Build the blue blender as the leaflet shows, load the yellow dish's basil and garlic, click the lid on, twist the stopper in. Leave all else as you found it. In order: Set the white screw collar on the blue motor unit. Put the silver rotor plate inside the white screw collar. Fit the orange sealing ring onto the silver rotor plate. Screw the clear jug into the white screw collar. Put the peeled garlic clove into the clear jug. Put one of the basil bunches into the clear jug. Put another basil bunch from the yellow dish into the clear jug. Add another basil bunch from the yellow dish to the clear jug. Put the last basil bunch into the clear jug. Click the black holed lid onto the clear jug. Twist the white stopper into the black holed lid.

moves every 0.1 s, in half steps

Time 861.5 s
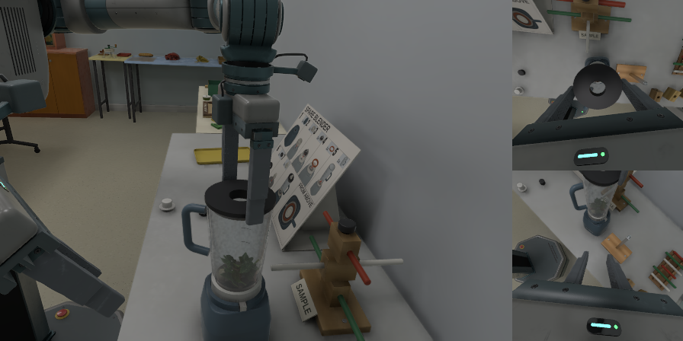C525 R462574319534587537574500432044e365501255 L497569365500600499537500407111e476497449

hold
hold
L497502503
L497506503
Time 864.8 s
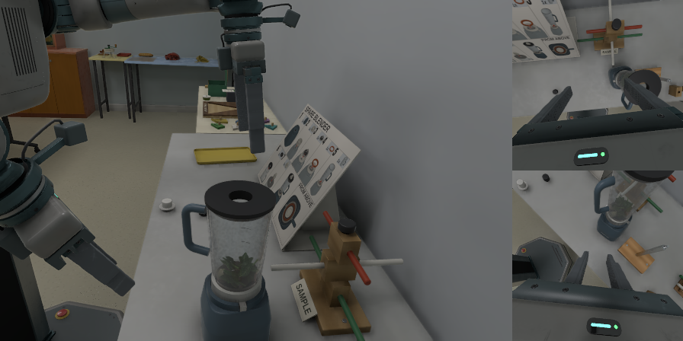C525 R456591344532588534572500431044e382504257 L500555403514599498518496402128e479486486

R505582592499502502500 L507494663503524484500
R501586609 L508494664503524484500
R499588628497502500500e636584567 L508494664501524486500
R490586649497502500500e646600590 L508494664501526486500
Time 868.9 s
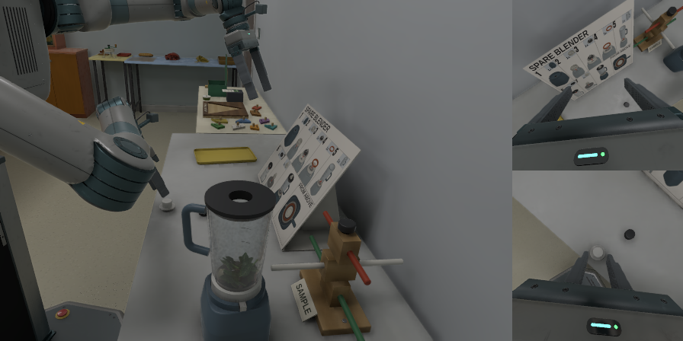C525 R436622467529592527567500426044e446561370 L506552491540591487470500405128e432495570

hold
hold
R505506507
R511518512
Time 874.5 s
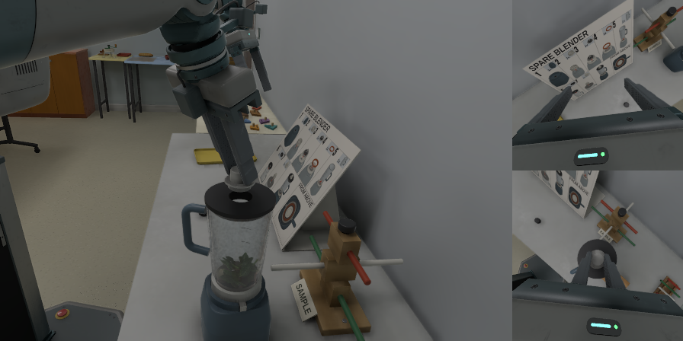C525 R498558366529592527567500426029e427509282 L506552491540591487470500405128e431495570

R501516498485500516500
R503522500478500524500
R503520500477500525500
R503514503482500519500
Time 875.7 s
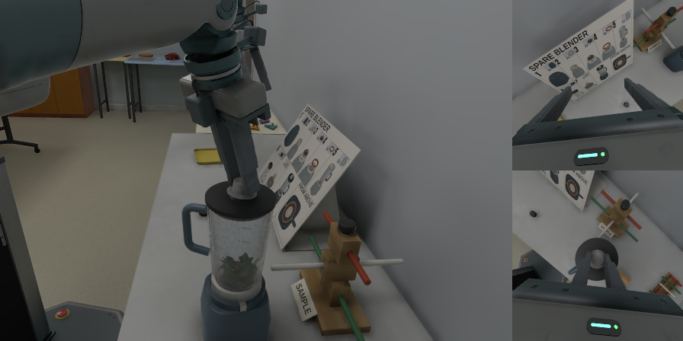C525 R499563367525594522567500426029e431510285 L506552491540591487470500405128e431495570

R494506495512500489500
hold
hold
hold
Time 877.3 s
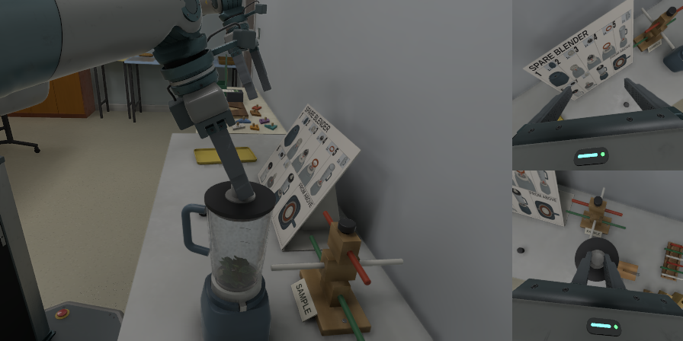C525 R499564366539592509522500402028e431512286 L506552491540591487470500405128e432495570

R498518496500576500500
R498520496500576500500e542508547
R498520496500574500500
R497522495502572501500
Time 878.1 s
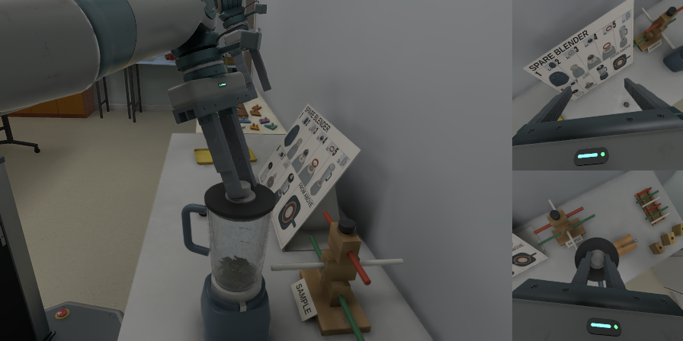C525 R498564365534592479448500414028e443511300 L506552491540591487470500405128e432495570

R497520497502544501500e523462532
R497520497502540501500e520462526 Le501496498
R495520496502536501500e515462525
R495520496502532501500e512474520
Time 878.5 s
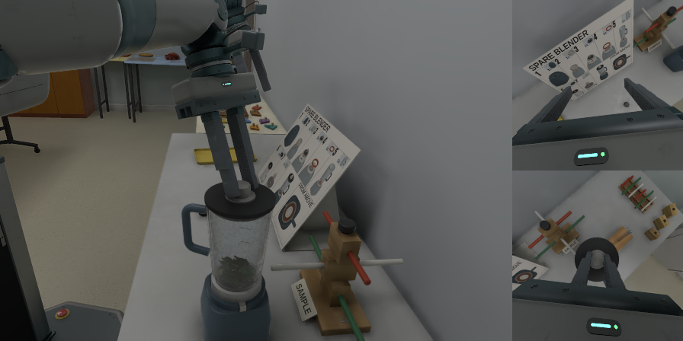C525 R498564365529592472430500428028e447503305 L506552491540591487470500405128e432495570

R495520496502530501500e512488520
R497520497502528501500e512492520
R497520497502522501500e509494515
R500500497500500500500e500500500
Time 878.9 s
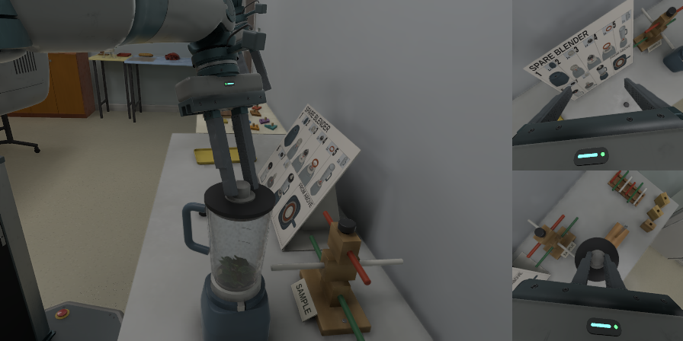C525 R498564365525592469421500438028e448499307 L506552491541591487470500405128e432494570

Re498512496
hold
hold
hold
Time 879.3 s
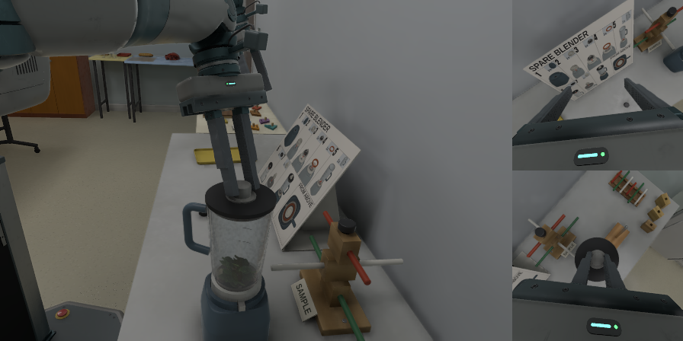C525 R498564364525592469423500436028e448500307 L506552491540591487470500405128e431494570

R497504497
R497508497500500500500
R498512499500502500500
R498514499500506500500
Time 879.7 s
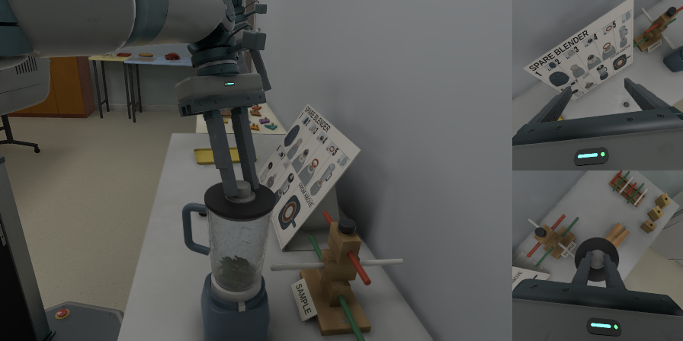C525 R498564365525592469423500436028e448500307 L506552491540591487470500405128e431494570

R498518499500508500500e505502509
R498518496500514500500e505494509
R498520496500518500500e507490513
R498520496500524500500e509486518
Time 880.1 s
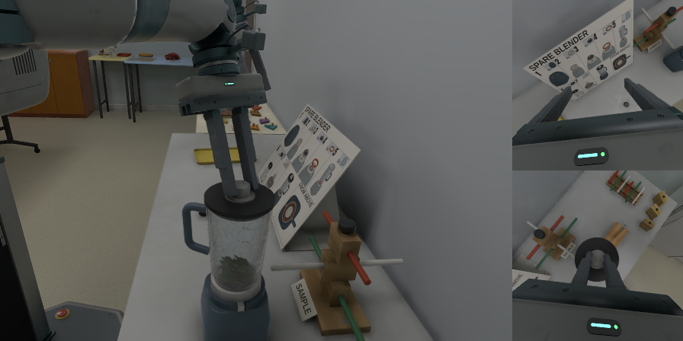C525 R498564365524591468420500440028e449498308 L506552491540591487470500405128e432494570

R498520496502528501500e511486522
R498520496502528501500e511488522
R499520494502522501500
R500500497500498500500e500502500
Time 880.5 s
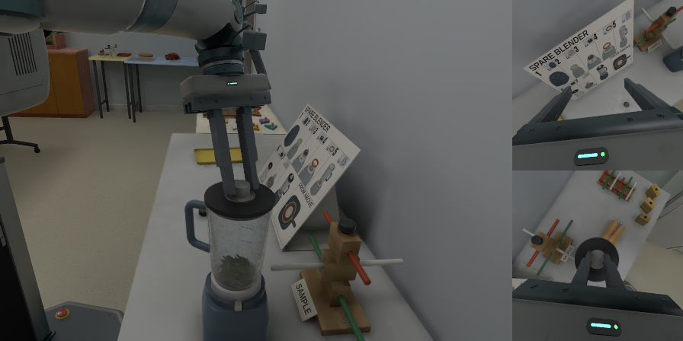C525 R498564365521591465414500449028e450494311 L506552491540591487470500405128e432494570

Re498508496
hold
hold
hold
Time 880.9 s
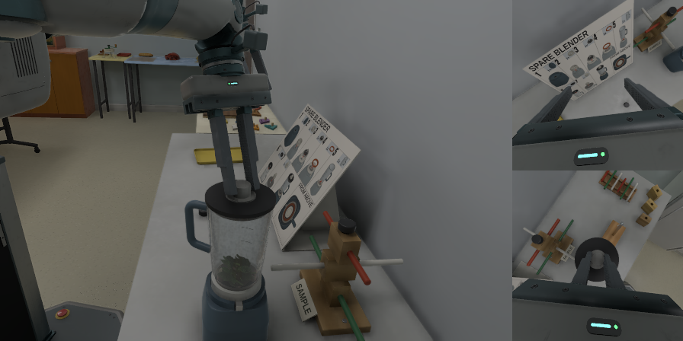C525 R498564365521592466415500447028e449495310 L506552490540591487470500405128e432495570

R496498499500500500500
hold
hold
hold
R498498499500500500522
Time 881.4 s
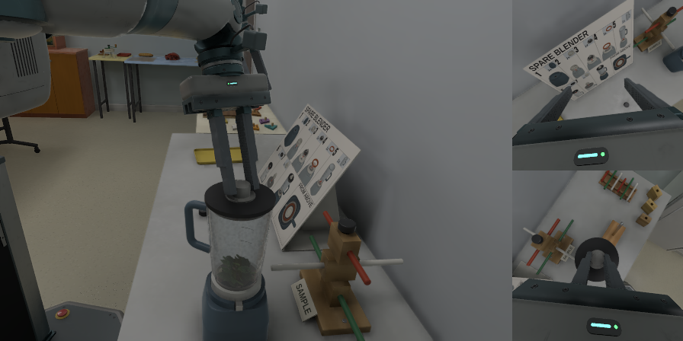C525 R498564365521591466415500447028e449495310 L506552491540591487470500405128e431495570

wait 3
R497498497
hold
hold
R497476497500498500500
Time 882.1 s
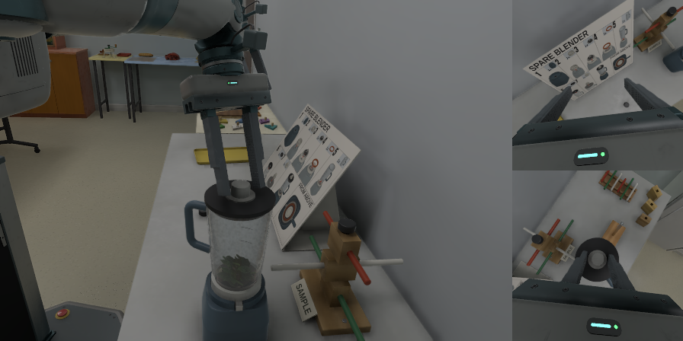C525 R498564365521591466415500447050e450495310 L506552491540591487470500405128e431495570

R497454495e494462498
R488432483e483432489
R475426467e472430472
R452438438e454448442
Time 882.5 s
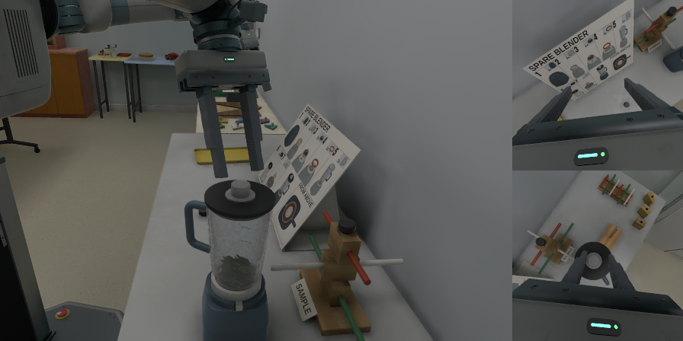C525 R496554362522591466416500446050e447487308 L506552491540591487470500405128e431495570

R434458413
R421476391
R413486382500500500540
R409490377500500500540
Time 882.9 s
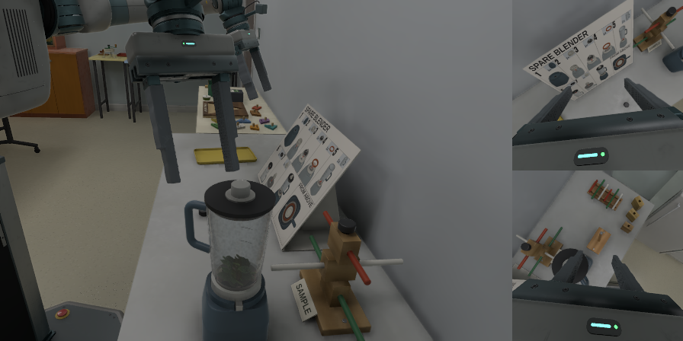C525 R484550345522591466416500446086e436483293 L506552490540591487470500405128e431495570

R410492383500500500528e396504397
R423492401
R441494426
R464496455
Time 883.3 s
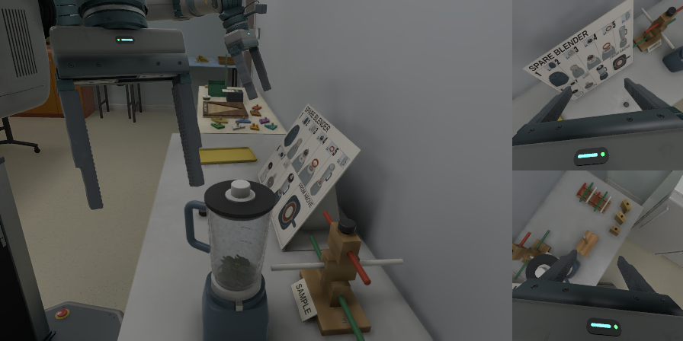C525 R473549330523591466416501446099e420484278 L506552490540591487470500405128e431495570

hold
hold
hold
hold
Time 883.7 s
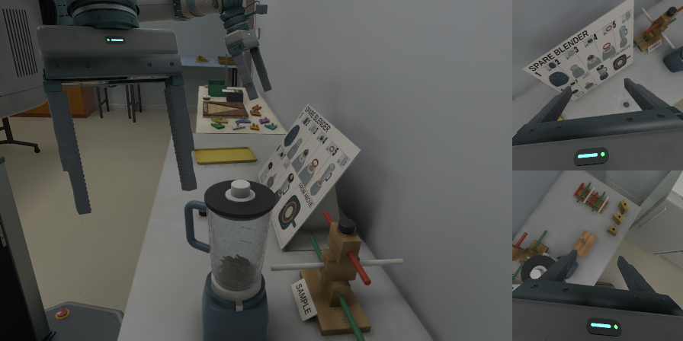C525 R472549328522591466416500446099e417484276 L506552491540591487470500405128e431495570

hold
hold
hold
hold
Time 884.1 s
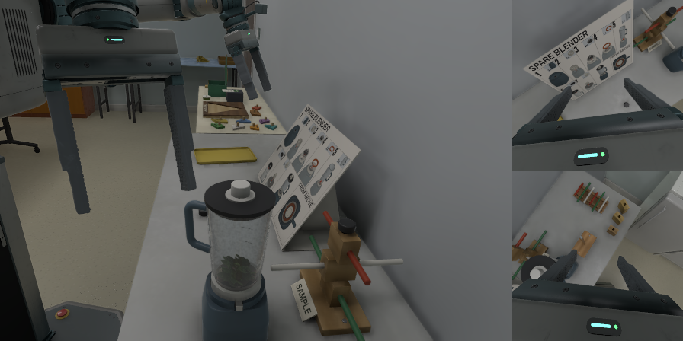C525 R471549328522591466416500446099e417484276 L506552490540591487470500405128e431495570

hold
hold
hold
hold
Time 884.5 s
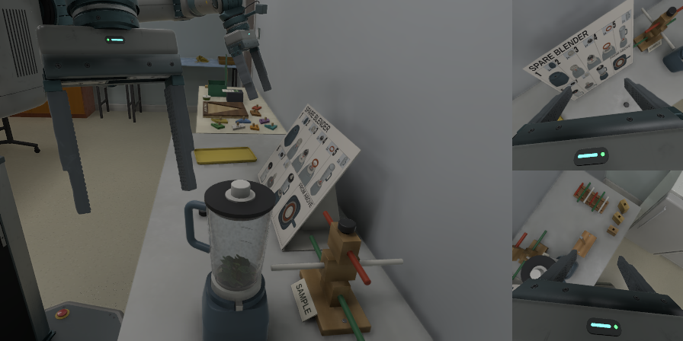C525 R472549328522591466416500446099e417484276 L506552490540591487470500405128e431495570

done
